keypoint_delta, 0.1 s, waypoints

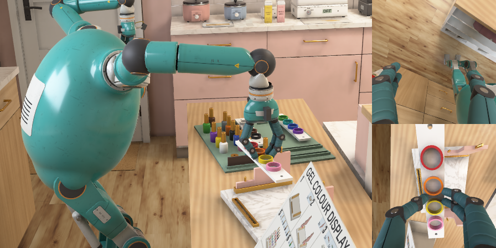R 172 574 1340, 2 100 1, 96 -2 28, 25, tips 0 -20 146, 12 23 147, -12 23 147. L -253 532 2296, 0 100 0, 42 0 -91, 126, tips 0 75 145, 12 -74 147, -12 -74 147. Base. Camera 750, -1 34 94, 100 4 0

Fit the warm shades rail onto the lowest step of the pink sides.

R494571475515500502488501494t500522490i500481493m500480493 L501500500499500501499500501 B500500500
